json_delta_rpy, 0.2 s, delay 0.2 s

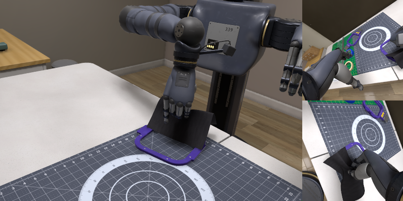R 544 77 750, -38 -14 -91, 86 32 -41, 0, tips 14 36 125, 21 48 125, 4 47 126, -12 47 121, -28 90 109. L 525 306 911, 0 0 -100, -100 0 0, 96, tips 15 12 123, 21 -106 124, 4 -106 125, -13 -107 122, -28 -104 102. Camera 1140 344 1103, -76 -48 -44, -56 83 6

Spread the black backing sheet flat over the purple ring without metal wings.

{"right": {"position": {"x": -1.0, "y": 0.1, "z": -9.0}, "rotation": {"roll": 0.9, "pitch": -2.6, "yaw": 3.0}}}
